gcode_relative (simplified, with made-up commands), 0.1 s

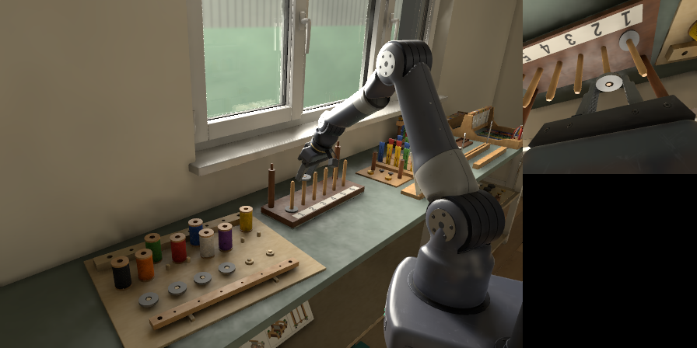R 514 -382 144, 41 -17 -90, 38 92 0, 45. Base. Camera 160 793 649, 37 -85 -38, -91 -40 1

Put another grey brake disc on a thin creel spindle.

G91 G1 X0.2 Y0.0 Z-15.5 A0.0 B0.0 C0.0 S34.7
